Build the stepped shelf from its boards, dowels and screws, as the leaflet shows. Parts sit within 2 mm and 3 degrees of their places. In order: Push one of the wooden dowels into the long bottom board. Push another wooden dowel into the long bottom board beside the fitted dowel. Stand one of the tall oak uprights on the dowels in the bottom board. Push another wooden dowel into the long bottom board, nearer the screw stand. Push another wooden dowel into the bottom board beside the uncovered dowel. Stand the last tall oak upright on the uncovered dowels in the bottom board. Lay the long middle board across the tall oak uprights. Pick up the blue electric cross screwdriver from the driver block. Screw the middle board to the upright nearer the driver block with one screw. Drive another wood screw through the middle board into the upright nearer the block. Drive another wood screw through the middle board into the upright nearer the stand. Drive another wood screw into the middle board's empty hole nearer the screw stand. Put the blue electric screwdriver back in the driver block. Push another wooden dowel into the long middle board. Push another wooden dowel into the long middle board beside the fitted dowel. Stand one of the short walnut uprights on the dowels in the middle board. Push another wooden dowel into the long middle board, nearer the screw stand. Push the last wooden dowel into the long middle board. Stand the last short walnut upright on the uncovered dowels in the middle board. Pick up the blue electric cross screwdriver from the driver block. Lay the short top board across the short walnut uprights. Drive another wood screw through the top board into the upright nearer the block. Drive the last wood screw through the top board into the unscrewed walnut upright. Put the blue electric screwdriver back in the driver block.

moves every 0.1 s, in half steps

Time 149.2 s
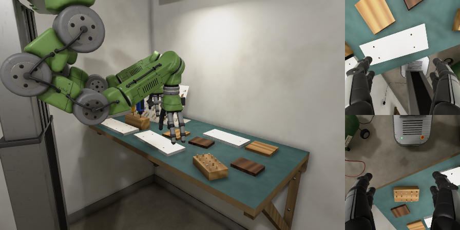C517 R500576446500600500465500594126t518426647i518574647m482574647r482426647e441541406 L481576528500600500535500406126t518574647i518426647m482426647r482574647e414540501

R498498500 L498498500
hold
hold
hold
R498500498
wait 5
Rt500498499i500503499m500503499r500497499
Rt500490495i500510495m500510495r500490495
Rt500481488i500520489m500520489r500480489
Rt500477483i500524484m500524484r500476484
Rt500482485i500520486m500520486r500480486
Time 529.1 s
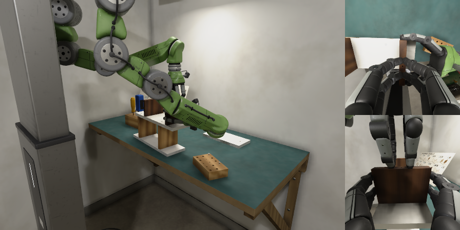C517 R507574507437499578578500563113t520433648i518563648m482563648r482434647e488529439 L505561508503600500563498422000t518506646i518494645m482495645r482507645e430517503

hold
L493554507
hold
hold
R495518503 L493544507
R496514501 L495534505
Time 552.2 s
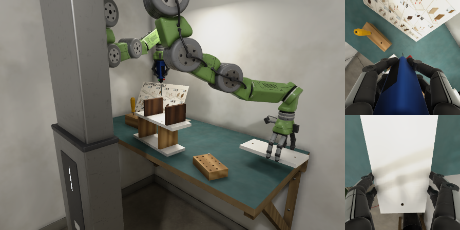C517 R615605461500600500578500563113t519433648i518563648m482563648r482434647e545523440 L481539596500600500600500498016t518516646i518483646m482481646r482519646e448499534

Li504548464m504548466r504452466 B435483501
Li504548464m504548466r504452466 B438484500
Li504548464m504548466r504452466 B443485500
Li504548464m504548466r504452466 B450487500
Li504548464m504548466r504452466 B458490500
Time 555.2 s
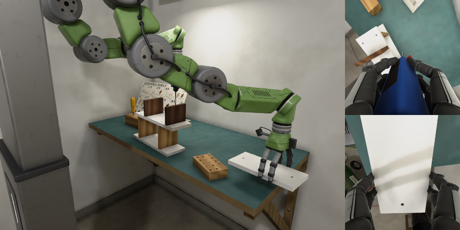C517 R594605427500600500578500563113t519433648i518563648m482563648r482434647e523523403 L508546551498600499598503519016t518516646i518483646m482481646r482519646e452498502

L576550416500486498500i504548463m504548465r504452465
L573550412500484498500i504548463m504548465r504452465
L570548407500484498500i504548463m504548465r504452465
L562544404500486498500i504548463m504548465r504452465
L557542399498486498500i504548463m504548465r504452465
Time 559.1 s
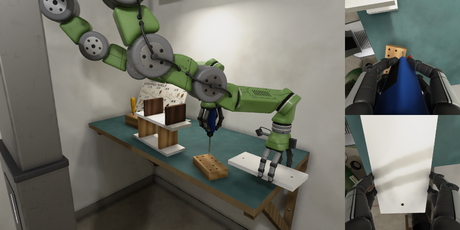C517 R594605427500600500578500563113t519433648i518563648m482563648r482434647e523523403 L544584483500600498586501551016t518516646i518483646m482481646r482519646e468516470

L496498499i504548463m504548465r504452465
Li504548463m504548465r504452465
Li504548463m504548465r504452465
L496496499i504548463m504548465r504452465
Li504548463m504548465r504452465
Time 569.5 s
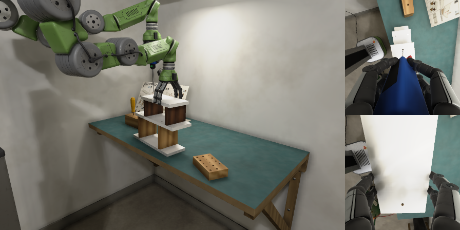C517 R496561520498600502578500562113t519433648i518563648m482563648r482434647e455503453 L475514545500600498586501551016t518516646i518484646m482481646r482519646e412473507

R496504497e503494505 L496504497i504548463m504548465r504452465e504508503
R497508495 L494504497i504548463m504548465r504452465
R497510495 L494500497i504548463m504548466r504452465
R497512495 Li504548463m504548466r504452465
R497512495 Li504548463m504548465r504452465
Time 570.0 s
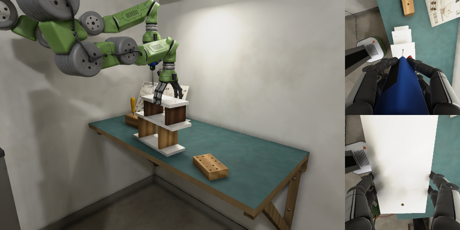C517 R496561520498600503578500562113t519433648i518563648m482563648r482434647e455502453 L475516545500600498586501551016t518516646i518484646m482481646r482519646e412474507

Li504548463m504548465r504452465
Li504548463m504548465r504452465
Li504548463m504548466r504452465
Li504548463m504548466r504452465
Li504548463m504548465r504452465
Li504548463m504548465r504452465
L498496498i504548463m504548465r504452465
L500496498i504548463m504548466r504452465
Li504548463m504548466r504452465
Li504548463m504548466r504452465
L496496499i504548463m504548465r504452465
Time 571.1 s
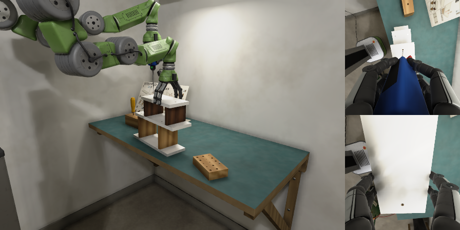C517 R496561520498600503578500562113t519433648i518563648m482563648r482434647e455502453 L476516545500600498586501551016t518516646i518484646m482481646r482519646e412474507

Li504548463m504548465r504452465
L496498499i504548463m504548466r504452465
L496500497i504548463m504548466r504452465
L496504499i504548463m504548466r504452465
L496508499i504548463m504548465r504452465
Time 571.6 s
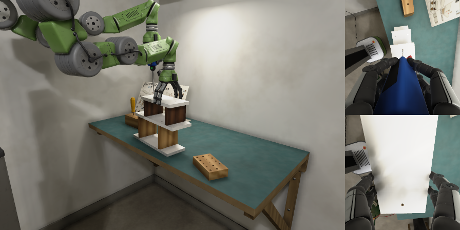C517 R496561520498600503578500562113t519433648i518563648m482563648r482434647e455502453 L475516546500600498586501551016t518516646i518484646m482481646r482519646e412474507

L496512499500498500500i504548463m504548465r504452465
L496512499i504548463m504548466r504452465
L496508499i504548463m504548466r504452465
L496504497i504548463m504548466r504452465
Li504548463m504548465r504452465
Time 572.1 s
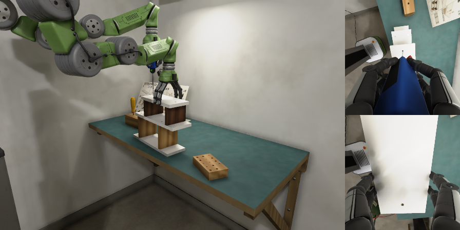C517 R496561520498600503578500562113t519433648i518563648m482563648r482434647e455502453 L475519546500600498586501551016t518516646i518484646m482481646r482519646e412477507

Li504548463m504548465r504452465
Li504548463m504548466r504452465
Li504548463m504548466r504452465
Li504548463m504548466r504452465
L498500500i504548463m504548465r504452465
L498502500i504548463m504548465r504452465
L498504498i504548463m504548466r504452465
L496508497500502500500i504548463m504548466r504452465
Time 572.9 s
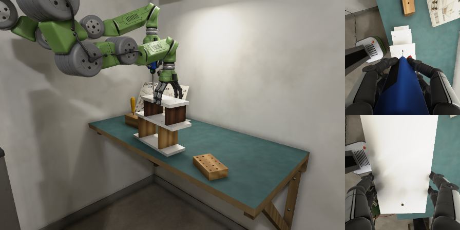C517 R496561520498600503578500562113t519433648i518563648m482563648r482434647e455502453 L475520546500600498586501551016t518516646i518484646m482481646r482519646e412478507

R497514495 L496512497i504548463m504548466r504452465
L498514500i504548463m504548465r504452465
L498512500i504548463m504548465r504452465
L498514500i504548463m504548466r504452465
R498514498 L496518499500500502500i504548463m504548466r504452465
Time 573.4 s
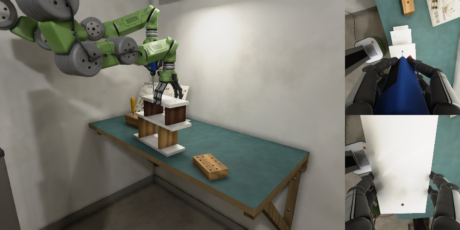C517 R496561520498600503578500562113t519434648i518563648m482563648r482434647e455502454 L475523546501600498586500551016t518516646i518484646m482481646r482519646e412480507

L496518499i504548463m504548466r504452465
L496518497i504548463m504548466r504452465
L498518500i504548463m504548466r504452465
L498520502i504548463m504548466r504452465
R498516498 L498522502i504548463m504548466r504452465
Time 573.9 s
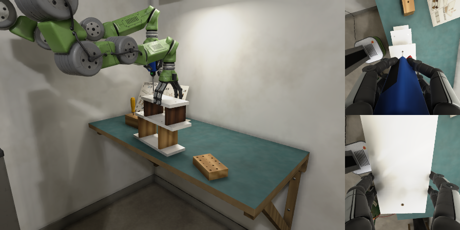C517 R496561520498600503578500562113t519433648i518563648m482563648r482434647e455502454 L475523545501600498586500551016t518516646i518483646m482481646r482519645e412480507

L496524501i504548463m504548466r504452465
R498516500 L496528501i504548463m504548466r504452466
R500516500t500534502i500439492 L496532501t500465478i500547465r500453467
L498536502
R500518500 L498540502
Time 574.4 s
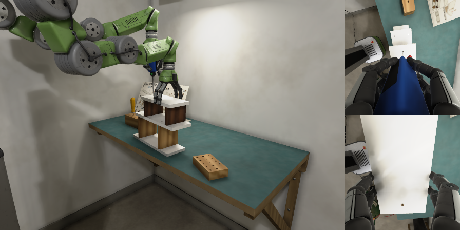C517 R496561520499600503578499562113t519433648i518563648m482563648r482434647e456502454 L475524545501600498586500551016t519515645i518483646m482481646r482519645e412481507

L497542504
Re500516500 L497544504
L497544504
hold
hold
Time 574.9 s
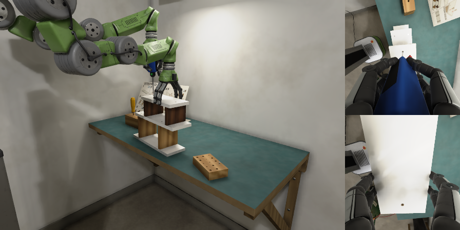C517 R496561520499600503578499562113t519433648i518563648m482563648r482434647e456502455 L475524545501600498586500551016t520515645i518483645m482481645r482519645e412482507

L497540504
L497534504
R500516500 L499530504
R498516498 L500524502
L498520502
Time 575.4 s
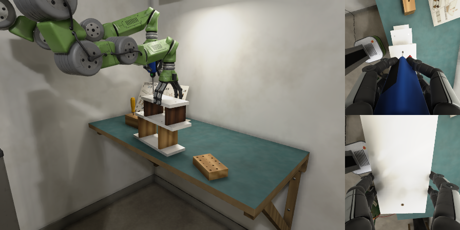C517 R496561520499600503578499562113t519433648i518563648m482563648r482434647e456502454 L475525545501600498586501551016t520515645i518483646m482481646r482519645e412481507

L498518502
hold
hold
hold
hold
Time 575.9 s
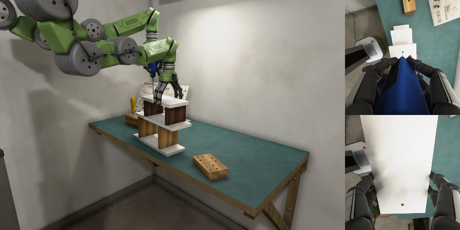C517 R496561520499600503578499562113t519433648i518563648m482563648r482434647e455502454 L475525545500600498586501551016t520515645i518483646m482481646r482519645e412482507

hold
hold
hold
hold
L498520502
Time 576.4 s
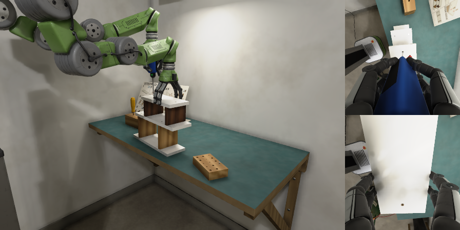C517 R496561520499600503578499562113t519433648i518563648m482563648r482434647e455502454 L475525545500600498586501551016t520515645i518483646m482481646r482519645e412482507

L496524501
R500516500 L496530501
L496536501
R500518500 L496540501
L497544504
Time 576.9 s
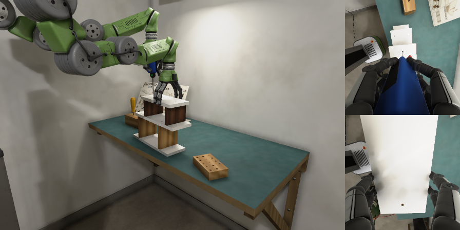C517 R496561520499600503578499562113t519433648i518563648m482563648r482434647e456502454 L475525545501600498586500551016t520515645i518483645m482481645r482519645e412483507

L497544504
hold
hold
hold
hold
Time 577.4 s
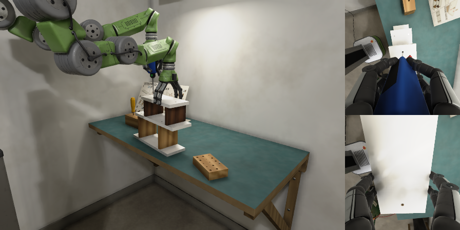C517 R496561520499600503578499562113t519433648i518563648m482563648r482434647e456502455 L475526545501600498586500552016t520515645i518483645m482481645r482519645e412483507

hold
hold
L497540504
L497542504
L497542504
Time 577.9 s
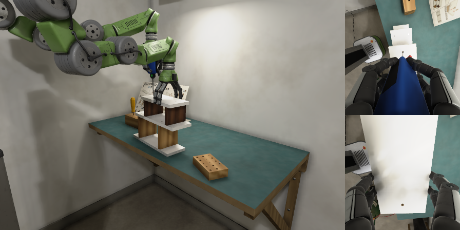C517 R496561520499600503578499562113t519433648i518563648m482563648r482434647e456502455 L475526545501600498586500552016t520515645i518483645m482481645r482519645e412483507

L497544504
hold
hold
L497544504
hold
